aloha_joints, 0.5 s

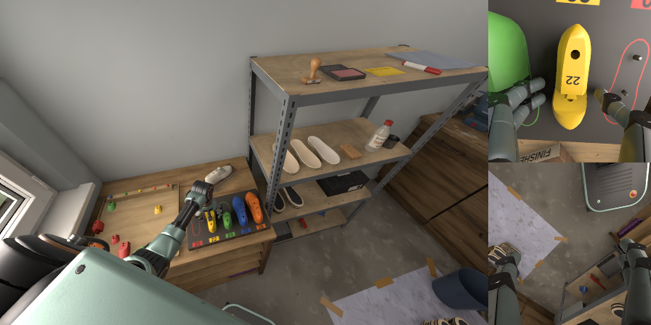R joints -45 8 132 0 -86 -76, 182 -280 937, 1 -10 -100, 15 98 -10, 126, tips 0 -75 146, 12 74 147, -12 74 147. L joints 7 13 79 12 -84 -56, 453 329 871, 2 1 -100, -60 80 -1, 65, tips 0 42 145, 12 -40 147, -12 -40 146. Torso joints 917. Base. Camera 127 29 1680, 65 24 -72, 35 -94 0
[0.115, 0.219, 1.376, 0.211, -1.474, -0.972, 0.51, 0.000, 0.042, 0.145, 0.012, -0.040, 0.147, -0.012, -0.040, 0.146, -0.785, 0.146, 2.295, 0.004, -1.505, -1.318, 1.00, 0.000, -0.075, 0.146, 0.012, 0.074, 0.147, -0.012, 0.074, 0.147, 0.917, 0.000, 0.000, 0.000]

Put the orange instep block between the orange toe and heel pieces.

[0.106, 0.234, 1.442, 0.225, -1.530, -0.960, 0.52, 0.000, 0.042, 0.145, 0.012, -0.041, 0.147, -0.012, -0.041, 0.146, -0.785, 0.146, 2.295, 0.003, -1.505, -1.318, 1.00, 0.000, -0.075, 0.146, 0.012, 0.074, 0.147, -0.012, 0.074, 0.147, 0.917, 0.000, 0.000, 0.000]
